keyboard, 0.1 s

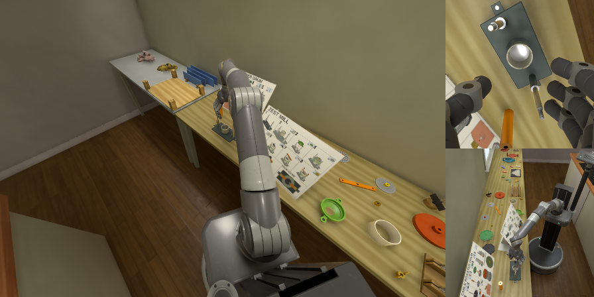R 20 632 813, -2 100 1, -96 -2 -27, 70, tips 0 -48 176, 30 45 178, 0 45 178, -30 46 178. Base. Head -16 52. Camera 825, 0 78 62, 100 0 0

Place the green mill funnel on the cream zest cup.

> r2 x1
